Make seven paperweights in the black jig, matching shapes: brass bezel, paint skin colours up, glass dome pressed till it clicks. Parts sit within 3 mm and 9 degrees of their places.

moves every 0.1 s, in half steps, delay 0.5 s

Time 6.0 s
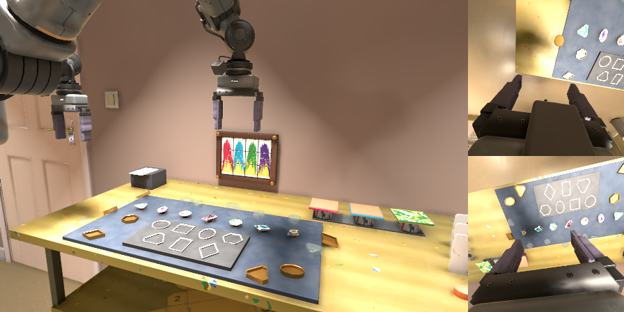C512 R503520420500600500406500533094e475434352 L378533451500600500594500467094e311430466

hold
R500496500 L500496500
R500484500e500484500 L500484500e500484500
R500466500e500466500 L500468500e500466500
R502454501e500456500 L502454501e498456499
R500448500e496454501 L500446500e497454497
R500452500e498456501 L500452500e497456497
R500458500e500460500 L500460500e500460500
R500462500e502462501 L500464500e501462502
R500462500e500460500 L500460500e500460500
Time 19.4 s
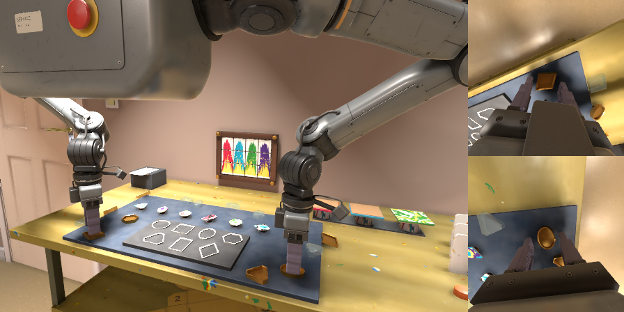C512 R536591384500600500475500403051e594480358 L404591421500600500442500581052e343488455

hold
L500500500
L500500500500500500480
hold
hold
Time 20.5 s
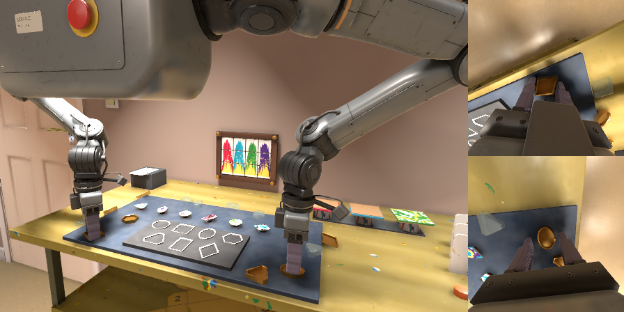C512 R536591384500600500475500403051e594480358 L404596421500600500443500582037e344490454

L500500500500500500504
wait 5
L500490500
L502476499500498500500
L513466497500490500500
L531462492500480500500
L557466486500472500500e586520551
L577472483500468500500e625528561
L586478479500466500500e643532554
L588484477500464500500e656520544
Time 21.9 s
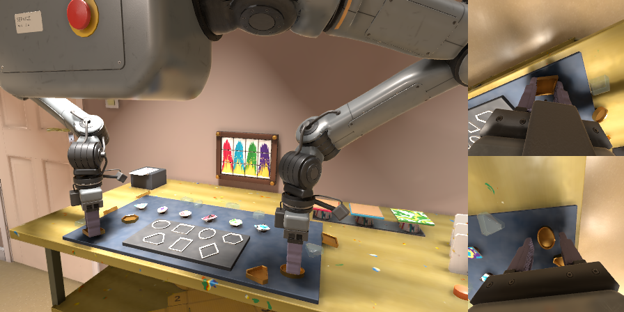C512 R536591384500600500475500403051e594480358 L404592421500600500441500581036e344489454

L590488478500464500500e667492541
L588492477499464502500e668472531
L588494477498464501500e651468508
L589496476498464499500e634468493
L588498477500466500500e612482483
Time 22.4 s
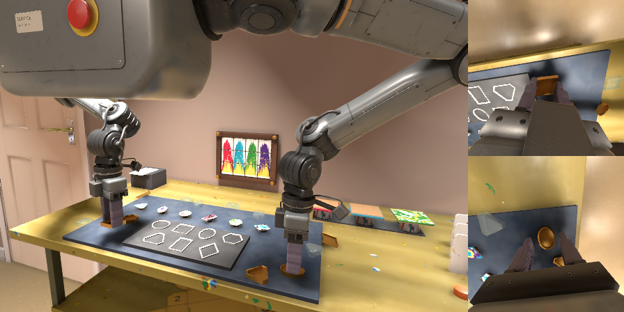C512 R536591384500600500475500403051e594480358 L425584416500600500419500559036e377495469

L588500477500466500500e597490476
L590502478500466500500e592486472
L590504478501466498500e578496469
L588508477501464498500e562512467
L587512477500464500500
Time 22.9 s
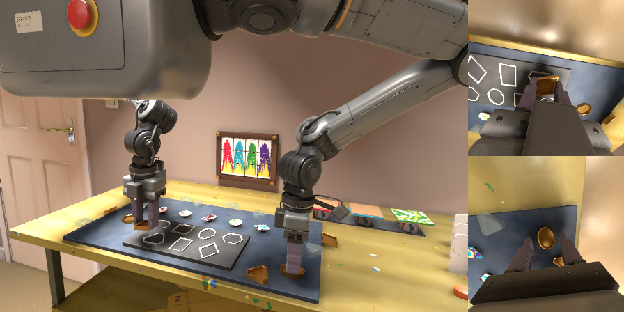C512 R536591384500600500475500403051e594480358 L450583410499600500404499529036e417488470

L584516478500466500500
L577518483501468498500
L551520488501470498500
L526520494500476500500
L511514499500486500500
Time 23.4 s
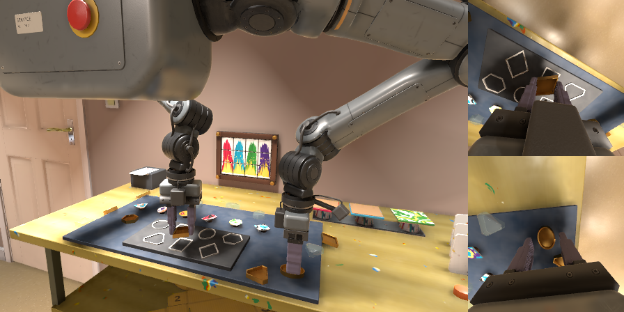C512 R536591384500600500475500403051e594480358 L474585404499600500400499495036e438489461

hold
hold
hold
hold
R498512501 L500506500
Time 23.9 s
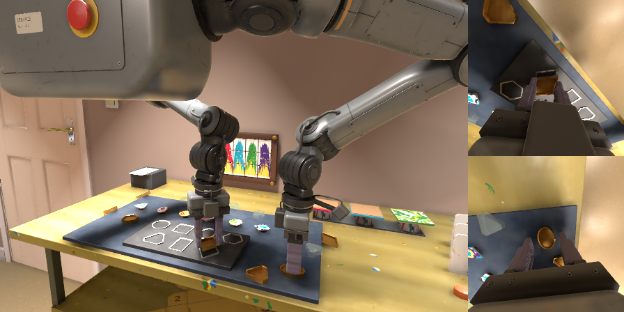C512 R536591384500600500475500403051e594480358 L487590401500600500404500471036e445495454

R496524501 L500514500
R496522501 L500514500
R500514500 L500510500
R500506500 L500506500
hold
hold
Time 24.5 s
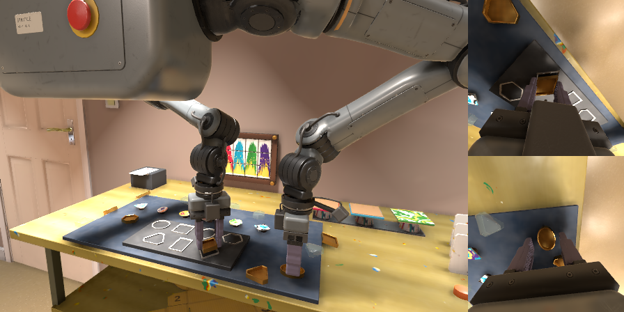C512 R536594385500600500475500403051e594482359 L487591401500600500404500471036e444495454

R500500500500500500480 L500500500500500500510
L500500500500500500509
hold
hold
hold
hold
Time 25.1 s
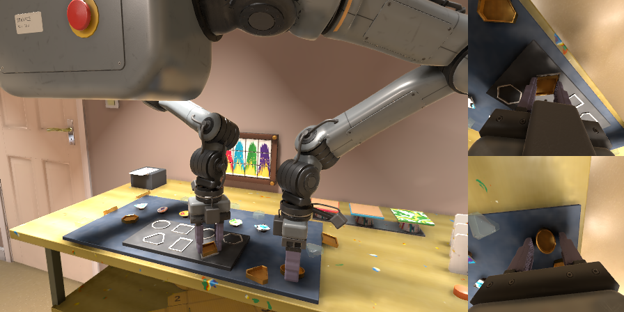C512 R535596384500600500475500403051e594483359 L487593401500600500404500471036e444496453

hold
R500500500500500500493
hold
R500500500500500500504
hold
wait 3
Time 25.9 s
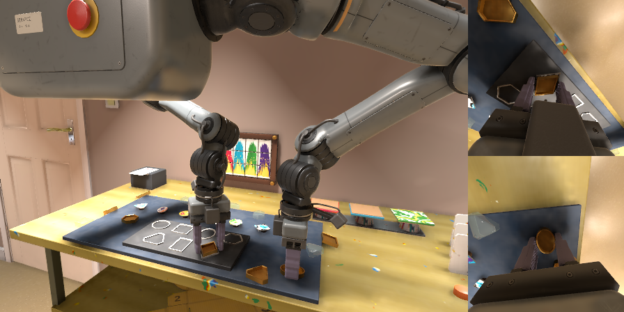C512 R535596384500600500475500403036e594483359 L487593401500600500404500471045e444496453

hold
R500490500 L500490500
R500478500500498500500 L497478503500500500513
R495470505500488500500 L484470512500494500500
R487468511500478500500 L467470524500488500500e479464532
R472468522500470500500 L444474539500484500500e464452544
R461470531500466500500 L429480552500482500500e439462550
R452476535500464500500 L419486558500480500500e419478551
R449482536500462500500 L417490557500480500500e409482547
R449488536500462500500 L418494553499480502500
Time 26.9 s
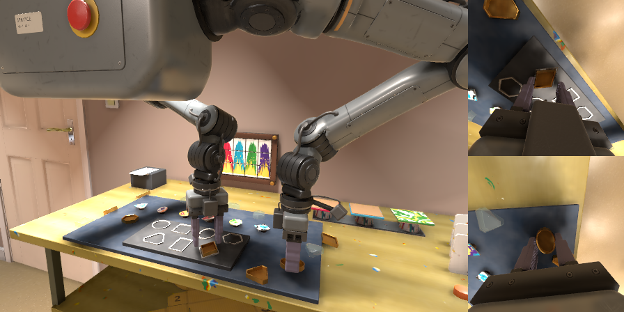C512 R534590385500600500484500401036e594481360 L483587403500600500406500467057e442492458

R449490538498464499500 L421496556500480500500
R449492536498464499500 L420500556500480500500e386496526
R449496538500464500500 L419502558500482500500
R449498536500464500500 L420504556500482500500
R449498538500464500500 L419504558500480500500
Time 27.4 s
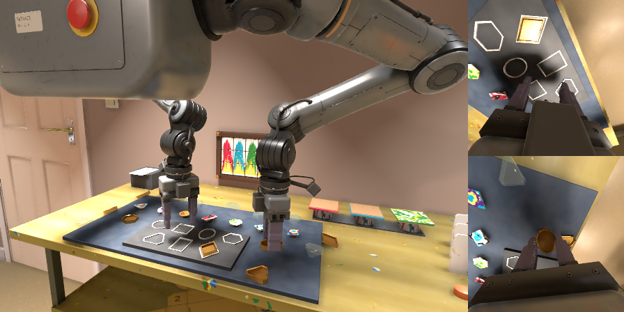C512 R521584395500600501519501402036e588483381 L462583418500600500413500450058e420484471

R448500540502462501500 L419508558499480502500
R449502538500462500500 L420512554500480500500
R449504536500464500500 L425518551500480500500e396484477
R447504536500464500500 L430522548500482500500e418488473
R451508537500464500500 L454524536500484500500
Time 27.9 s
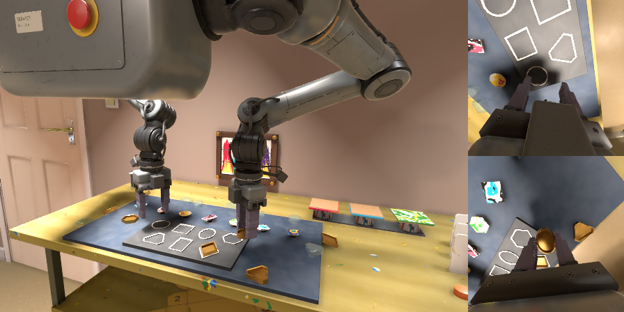C512 R507582405500600500551500414036e576486402 L439584434500600500424500435058e387481475

R451512537500464500500 L475524518500486500500
R454516534500464500500 L492514506500492500500
R459520531502464501500 L498504501
R472520522502468501500
R487516509500474500500
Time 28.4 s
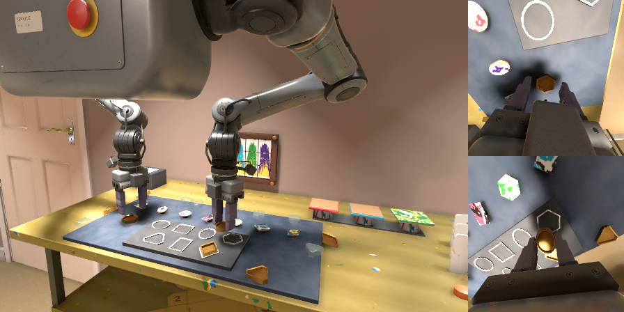C512 R493584416500600500578500438036e561487416 L420589447500600500437500422058e362478469

R498510501500486500500
R500504500
R500500500
R500500500500500500500
L500502500
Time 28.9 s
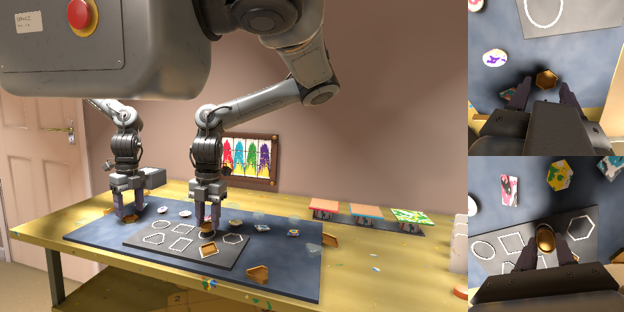C512 R484589422500600500594500465036e551490422 L419591448500600500440500420058e361479468

R500506500 L500514500
R500514500 L501524498e501520496
R501516498 L501522498e494524492
R500512500 L500516500e496522491
Le497510495
hold
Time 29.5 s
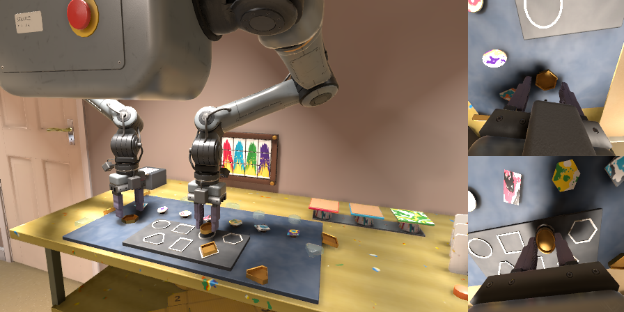C512 R484590422500600500594500467036e550490422 L419592448500600500440500420058e361480468

R500500500
R500500500500500500510 L500502500500500500480
R500500500500500500509
hold
hold
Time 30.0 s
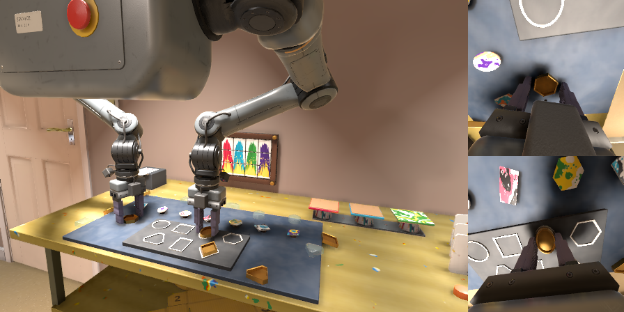C512 R484593422500600500594500467036e550492421 L419595448500600500440500420058e360484467

hold
hold
hold
L500500500500500500492
hold
hold
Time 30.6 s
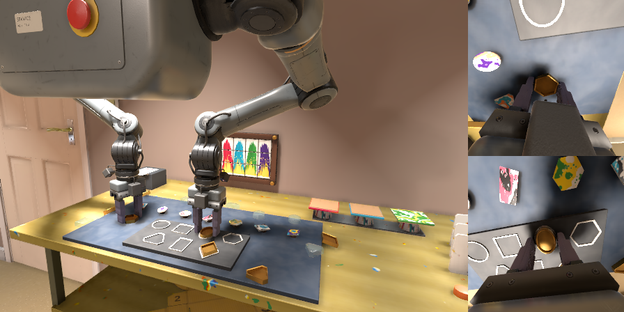C512 R484593422500600500594500467045e550492421 L419596448500600500440500420044e360484467

R500490500 L500488500
R504478501500500500512 L502476499
R516472500499510502500e524476496 L518466494500496500500
R535472501501522504500 L538460487500494500500
R560476499500530506500 L566462476500492500500
R577480499500534506500 L587470467500492500500
R583486499500536506500 L599480462500492500500
R582490501500536508500 L597486461500490500500e621512519
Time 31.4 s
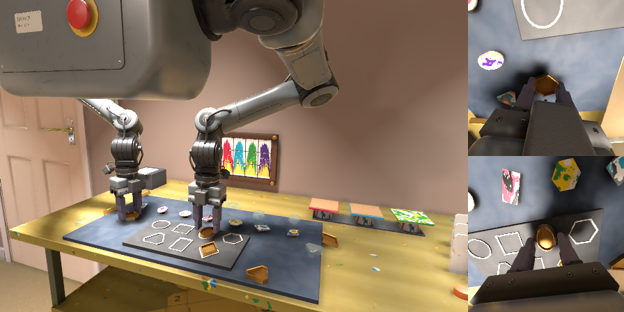C512 R485589422499600500593501464045e552489421 L421591447500600500441500419043e361482467

R582492501500536508500 L597490461500490500500
R584494501500536508500 L599492462500490500500
R585498499500536508500 L599496462500490500500e626494493
R585500499498536508500 L599498462500492500500e623486486
R584500501498534508500 L600500466500492500500e608504474
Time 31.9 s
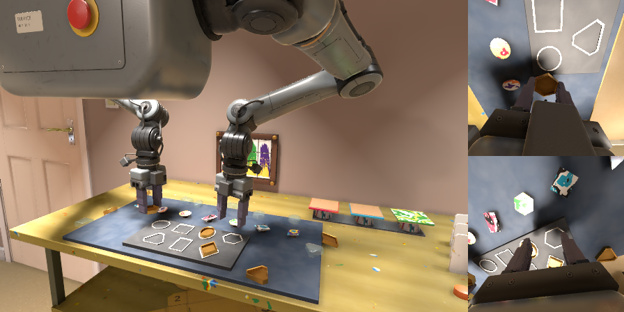C512 R505584422493600502577506436057e574483404 L444584438500600500448500415043e386484474

R584500501498534508500 L599504462498490499500e604502467
R585502499497536510500 L597508461500490500500e605490461
R582504501497536510500 L598510465500492500500e594500454
R583508499496536509500 L594514464500492500500e579514450
R583510499496536509500 L583520466501490498500e569520448
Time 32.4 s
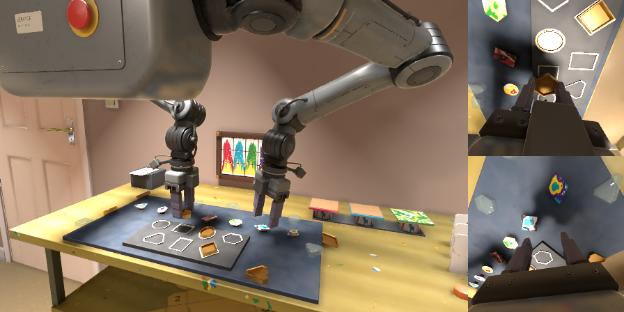C512 R528583423487599504550511414057e590479381 L471583428500600500456500410043e419485471

R584512501496536509500 L560522476501492498500e544524460
R582514501496534509500 L532522488500494500500e519528474
R576520503496534509500 L511514497500496500500e503522488
R566528501494534509500 Le499508498
R544528499494530509500 L499500502
